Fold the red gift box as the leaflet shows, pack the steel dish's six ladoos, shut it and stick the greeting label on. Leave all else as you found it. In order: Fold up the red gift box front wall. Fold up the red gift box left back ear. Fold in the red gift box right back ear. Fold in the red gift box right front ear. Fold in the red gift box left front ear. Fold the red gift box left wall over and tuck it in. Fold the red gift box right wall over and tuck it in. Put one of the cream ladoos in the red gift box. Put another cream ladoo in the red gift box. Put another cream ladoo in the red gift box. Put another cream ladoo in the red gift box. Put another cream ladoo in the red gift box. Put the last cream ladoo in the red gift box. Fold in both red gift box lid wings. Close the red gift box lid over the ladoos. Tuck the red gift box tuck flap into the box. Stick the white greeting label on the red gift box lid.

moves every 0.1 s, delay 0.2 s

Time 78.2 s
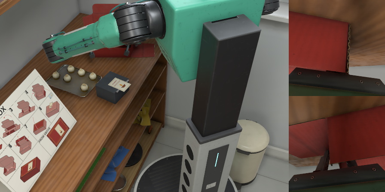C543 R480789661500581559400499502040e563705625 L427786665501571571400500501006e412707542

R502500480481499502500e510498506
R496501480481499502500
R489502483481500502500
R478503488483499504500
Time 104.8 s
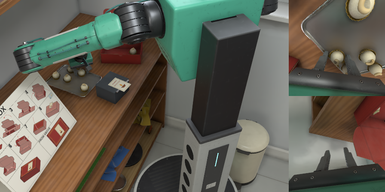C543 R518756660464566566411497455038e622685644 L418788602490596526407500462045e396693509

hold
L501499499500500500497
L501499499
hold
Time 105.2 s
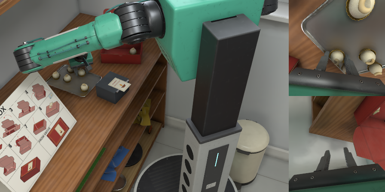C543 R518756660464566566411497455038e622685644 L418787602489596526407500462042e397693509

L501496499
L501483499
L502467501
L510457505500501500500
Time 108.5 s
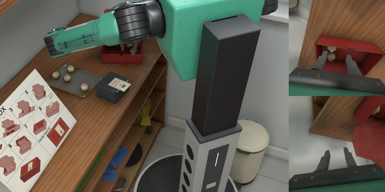C543 R519756660464566566411496455038e622685644 L476769627501596528400500505052e411703545

L448504483e480484466
L448503483500499500500e483485466
L448503483e485484468
L448504483e487483470
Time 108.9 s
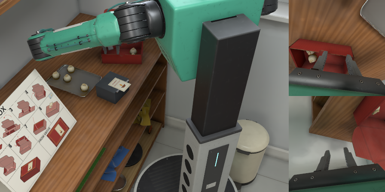C543 R518756660464566566411497455038e623685644 L454770620501596527400500505052e401696530

L448503483
L448503483500500500500
L449503483
L449503484
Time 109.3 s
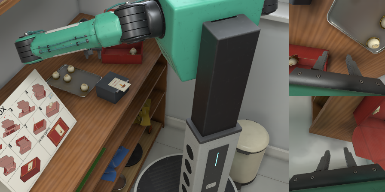C543 R518755660464566566411497455038e623685644 L431772613501596528400500504052e396689517

L454502485
L463502487
L480500493
L494499497
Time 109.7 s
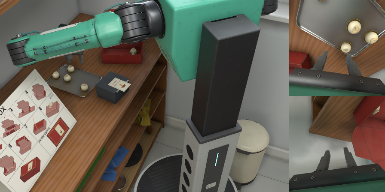C543 R518755660464566566411497455038e623685644 L409773607501596528400500504052e393683507

hold
hold
hold
hold
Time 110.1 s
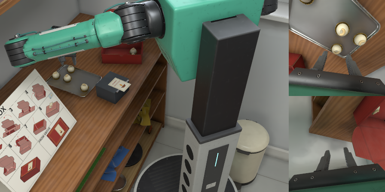C543 R518756660464566566411497455038e623685644 L404774605501596528400500504052e393682505

L501508504
L501517507
L502522508e504511516
L501521507
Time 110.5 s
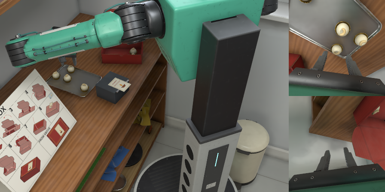C543 R518755660464566566411497455038e623685644 L404776606501596528400500504052e393683506

L501520505
L502518503
L501511501
hold
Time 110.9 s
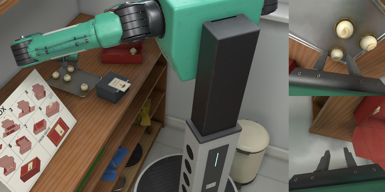C543 R518756660464566566411497455038e623685644 L404786609501596527400500504052e395688511

hold
hold
L501498500500500500497
L501498500500500500496
hold
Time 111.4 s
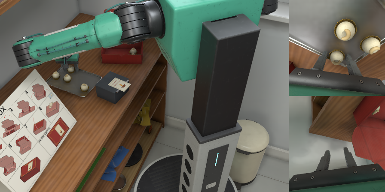C543 R518755660464566566411497455038e622685644 L404788609501596528400500504052e395690512

L502499499500500500497
hold
L501499499500500500497
hold
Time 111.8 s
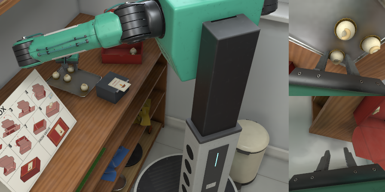C543 R518756660464566566411497455038e622685644 L404788609501596527400500504045e395690512

L501498500500500500497
hold
hold
L501490499
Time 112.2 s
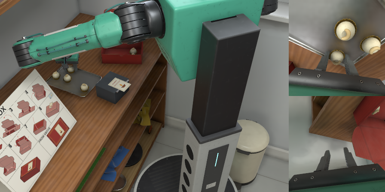C543 R518756660464566566411497455038e622685644 L404788609502596527400501504041e395690512

L501474499
L506461502
R502499499 L516455507
L528463515
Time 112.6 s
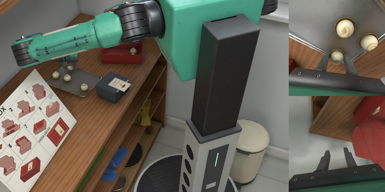C543 R518756660464566566411497455038e622685644 L404783609501596527400500504040e395688511

L540479522e503503523
L549492526e507511533
L551496528e510515536
L551497527e513517537
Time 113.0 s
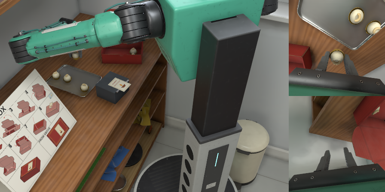C543 R519755660464566566411497455038e623685644 L415769615502596527400500504040e394685514

L550496527e515515538
L550496526501500501500e517514539
L551496526e519514540
L551496526e522514540
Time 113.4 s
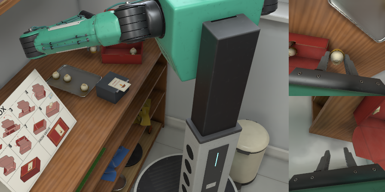C543 R518755660464566566411497455038e623685644 L436768627502596527400501504040e399691529

L550496527e525513541
L545504526e527514539
L538518523e528517533
L525532519e527519524
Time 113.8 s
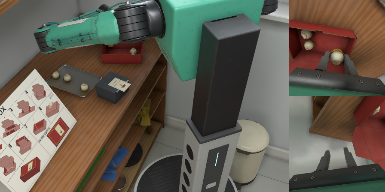C543 R518755660464566566411497455038e623685644 L457766639501596528400500504040e408696545

L512540514e523519515
L502539508
L500532502
L500519500
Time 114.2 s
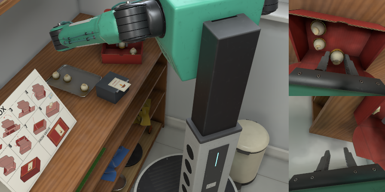C543 R519756660464566566411496455038e623685644 L468778648501596527400500504040e418704556

L500508499
hold
hold
hold
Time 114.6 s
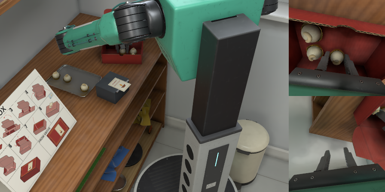C543 R519756660464566566411496455038e623685644 L468788649501596528400500504040e422708557

L500499499
L499499499
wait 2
L500499499
hold
L500496498500500500512
L500483494
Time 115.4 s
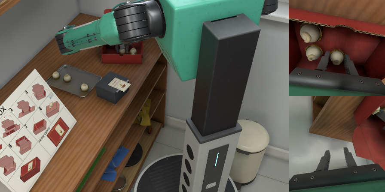C543 R519756660464566566411496455038e623685644 L468788649501596528400500504040e422708556

L499468489
L497457482
L493457474e476479484
L485470464
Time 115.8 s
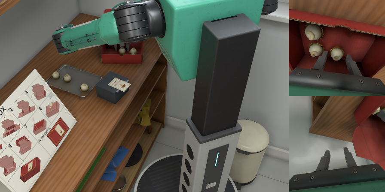C543 R519756660464566566411496455038e623685644 L468782647501596528400500504052e418706554

L477486455
L473498450
L471502449
L472503450
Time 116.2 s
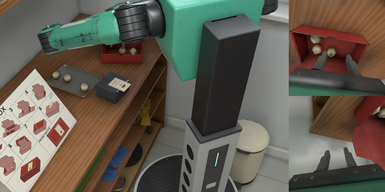C543 R519756660464566566411496455038e623685644 L462769632501596528400500504052e407698543

L472503450
L473504451
L472504450e486477455
L472503450
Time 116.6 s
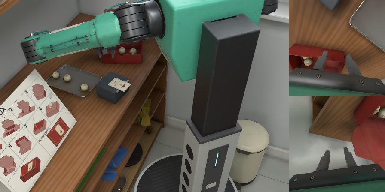C543 R518756660464566566411496455038e623685644 L449770611501596528400500504052e398693521

L472503450
L473503451
L473503452
L476502457
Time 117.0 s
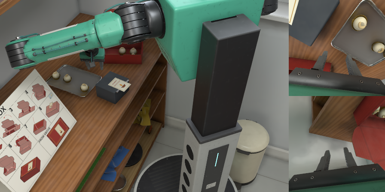C543 R518756660464566566411497455038e623685644 L435772588501596528400500504052e392680496

L481502464
L490501479
L497499493
hold
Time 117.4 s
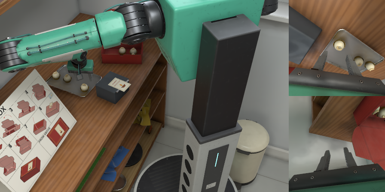C543 R518755660464566566411497455038e623685644 L426774572501596528400500504052e392671485

L501499500
hold
hold
L502499499
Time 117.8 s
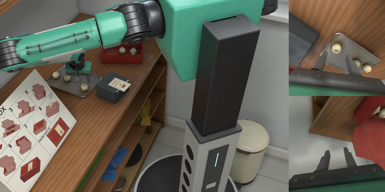C543 R518756660464566566411497455038e623685644 L425774570501596528400500504052e392670483

hold
hold
hold
L502509502
L502518505
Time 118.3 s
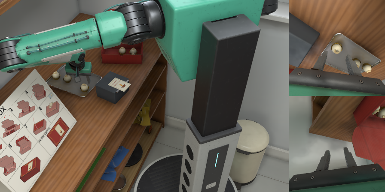C543 R518756660464566566411497455038e623685644 L425774570501596528400500504052e393670483

L502522506
L502521506
L501520505500500500500
L501518503
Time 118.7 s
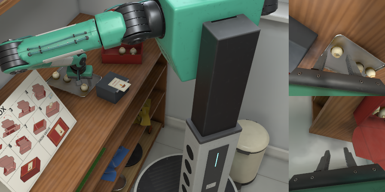C543 R518756660464566566411497455038e623685644 L426781573501596528400500504052e393675487

L502510502
hold
L501501500
hold
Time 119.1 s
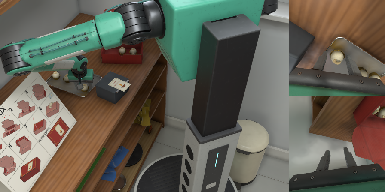C543 R518755660464566566411497455038e623685644 L426787574501596528400500504052e393680490

L501501500500500500497
hold
L500501500500500501497
hold
L501500500500500501497
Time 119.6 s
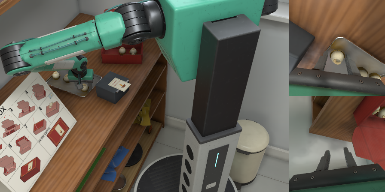C543 R518756660464566566411497455038e623685644 L426787574502596528400501504049e393680490

hold
L500500500500499501497
hold
L500498500
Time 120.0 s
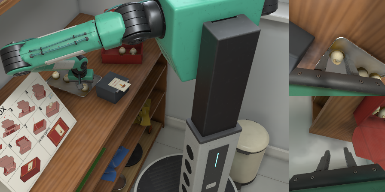C543 R518756660464566566411497455038e623685644 L426787574502596527400500504043e393680490

L500486500
L501470501
L505459506501500500497
L511457513501500500496
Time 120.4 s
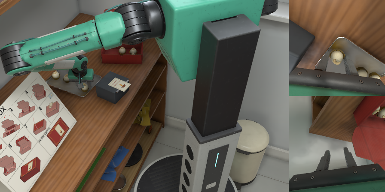C543 R518756660464566566411497455038e623685644 L426786574501596527400500503041e393679490

L519469526500500500509e498503518
L526485537499500500497e499517536
L529494543500501500496
L529496544500500500509
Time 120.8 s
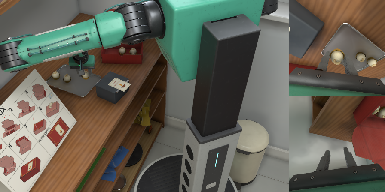C543 R519755660464566566411497455038e623685644 L431769582501596528400500503039e392677495

L530496543500500500509
L530496542
L530497543
L530497544
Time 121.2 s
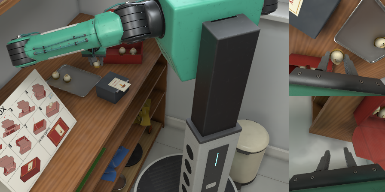C543 R518756660464566566411497455038e623685644 L442768599501596527400500504039e394686509

L530497543
L529496542e519513547
L529497542e521510547
L528500541e523511544
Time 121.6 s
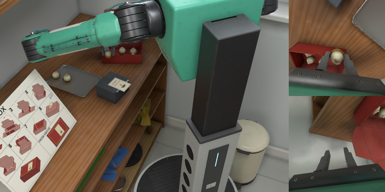C543 R518756660464566566411497455038e623685644 L454767617501596527400500504039e400695528

L524514531e523515534
L518528520e521517522
L509537506e516518509
L503538497e511517500
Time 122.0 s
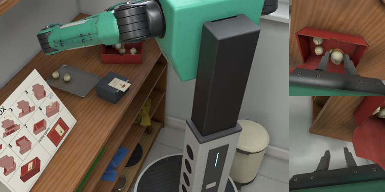C543 R519756660464566566411496455038e623685644 L466769634501596527400500504039e409699546

L499533494e508514497
L499523497501500500500e507510499
L500512498
hold
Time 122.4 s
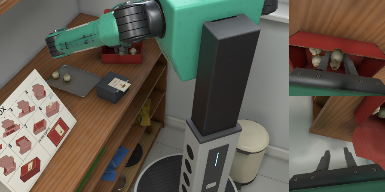C543 R519755660464566566411496455038e623685644 L468785636501596527400501504039e414706547

hold
L500486495500500500513
L500470490
L496457485
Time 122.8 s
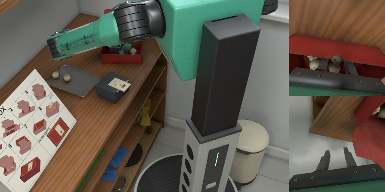C543 R519756660464566566411496455038e623685644 L468788635501596528400500504039e415708547

L491456481
L478469476500499500500e478479478
L466484471499498500500e477481469
L458495469499498500500e478483463
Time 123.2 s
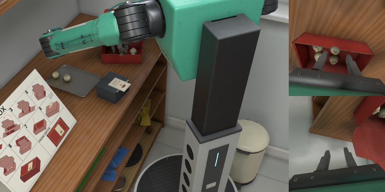C543 R519756660464566566411496455038e623685644 L466773630501596528400500504052e409701542

L456501469500498500500e481484461
L456503470500498500500e484483462
L457503470500498500500
L457504470500498500500
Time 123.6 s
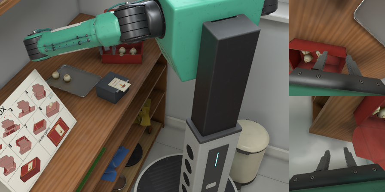C543 R518756660464566566411497455038e623685644 L449769617500596528400500501052e399693526

L457504470500498500500
L456503471500498500500
L456503470500498500500
L457503470500498501500
